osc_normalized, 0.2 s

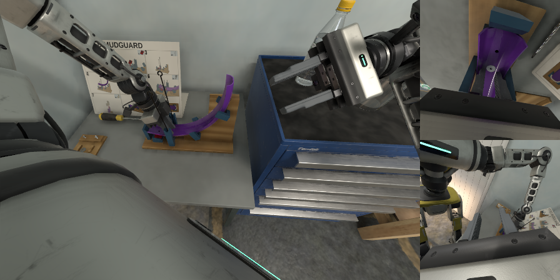R 344 45 1112, -70 66 -26, 44 69 57, 40. L 353 369 823, 15 -30 -94, 89 46 0, 22. Base. Head 31 53. Camera 103 39 1262, 52 32 -80, 52 -85 0

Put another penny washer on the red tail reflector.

[0.000, 0.000, 0.000, 0.000, 0.000, 0.000, 0.26, -0.009, 0.017, 0.100, 0.000, 0.000, 0.000, 0.61, 0.000, 0.000, 0.000, 0.000, 0.000]
